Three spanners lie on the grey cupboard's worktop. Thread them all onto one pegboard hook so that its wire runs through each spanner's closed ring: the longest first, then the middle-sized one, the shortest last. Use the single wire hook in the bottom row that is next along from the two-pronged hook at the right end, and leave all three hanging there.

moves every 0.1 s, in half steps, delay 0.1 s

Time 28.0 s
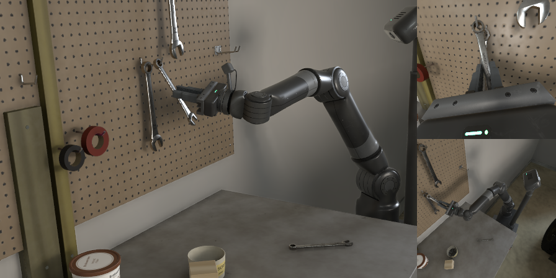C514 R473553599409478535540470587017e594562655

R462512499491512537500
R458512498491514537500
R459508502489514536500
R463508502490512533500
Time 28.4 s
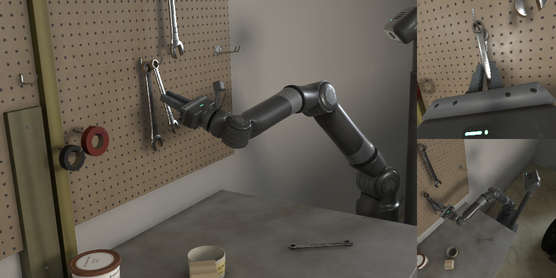C514 R465555599420459544553487584017e582572647

R470506502492510527500
R480506503496506516500
R490506503
hold
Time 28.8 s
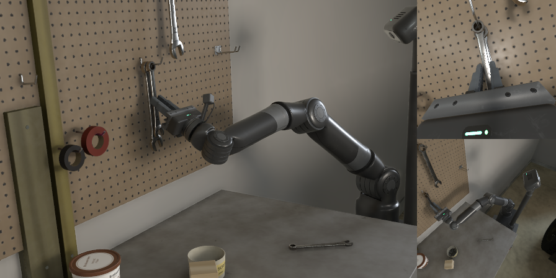C514 R460557599430449551559500581017e573583639

hold
hold
R500500500500500500521
hold
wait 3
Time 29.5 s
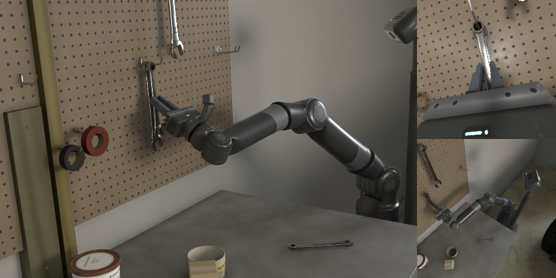C514 R459557600430449551559500581018e573583639

hold
hold
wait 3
R506500496
R515502488
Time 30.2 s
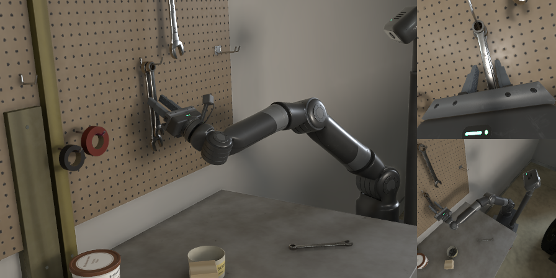C514 R459557600430449551559500581038e573583639

R528508480
R540514476499498497500
R556524469497496490500
R565534466495494483500
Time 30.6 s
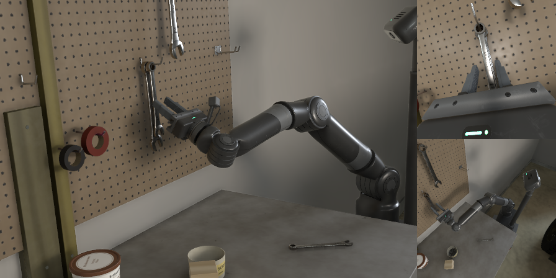C514 R464559596430450550558500581038e575581639

R572548466494492476500
R573558473491490471500
R575564474490488469500
R574568478489488464500
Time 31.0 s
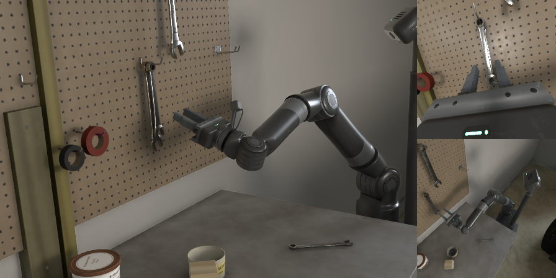C514 R476566590422460548554495584038e583573642

R574568478490488462500
R576568478490488462500
R576570476488488464500
R576570476488488464500
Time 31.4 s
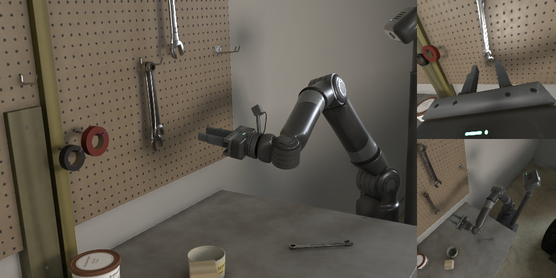C514 R494582585410487542543488589038e591566647

R576570476490488462500
R579570475490486462500
R581570476490486462500
R581570476488488462500
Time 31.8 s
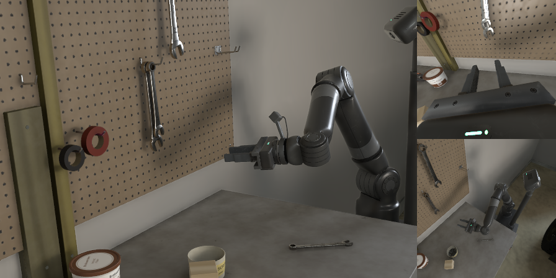C514 R509596580407513534532486594038e598561651

R581570476488488462500e517488519
R581570476489488464500
R580570478489486464500
R583570475490486462500
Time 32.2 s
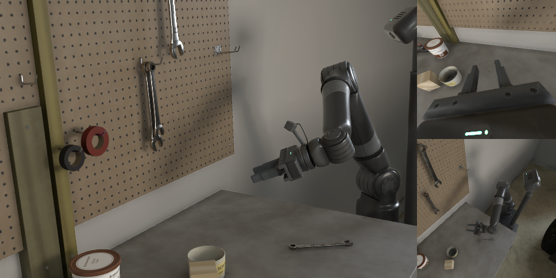C514 R526611576411539523520486597038e602558654

R583568477490488462500
R584568473490488462500
R583568475490486462500
R585566477490486462500
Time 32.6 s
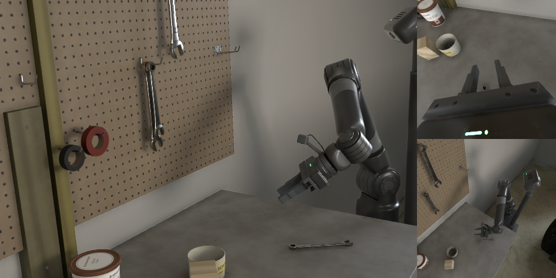C514 R543625570422561512508490599038e605556657

R580566478489488464500
R573566480490490469500e483506507
R560564481492490474500
R547560487494492481500
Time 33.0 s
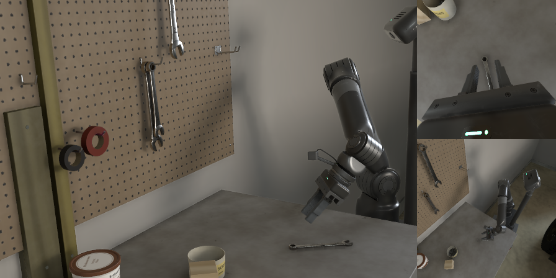C514 R559639566438579501497496600038e604556658

R529552491497496486500
R517542495498498493500
R504528499
R502518501
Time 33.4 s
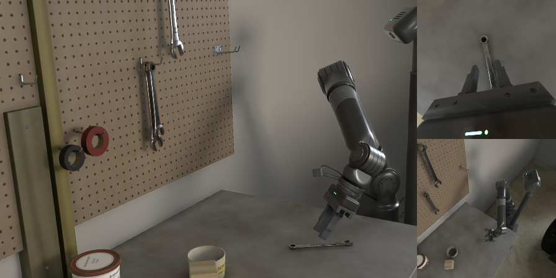C514 R566650564446584497494500600038e599559657

hold
hold
hold
R500500500
hold
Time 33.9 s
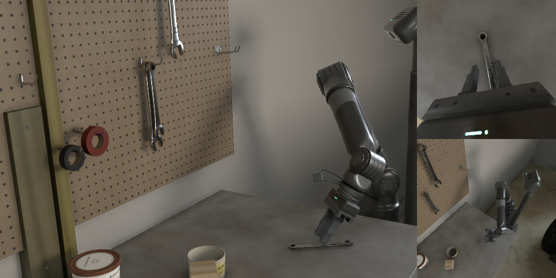C514 R566652564446584497493500600038e599559656

R500502500
R497504501
R497508503
R497510503
R497510503
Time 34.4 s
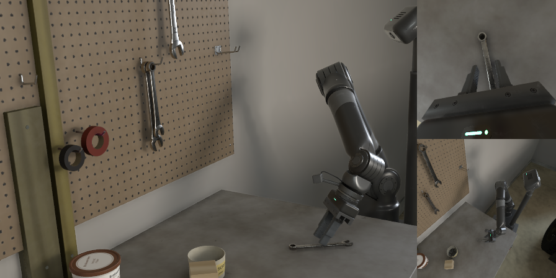C514 R565653564446584497493500600038e598559656

R499510502
R499510502
R500510500
R500512500
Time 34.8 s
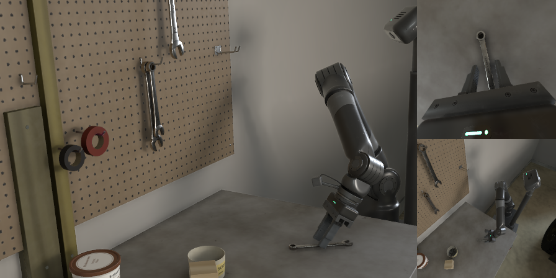C514 R565656565446584497493500600038e598560656

R500512500
R500510500
R500500500
hold
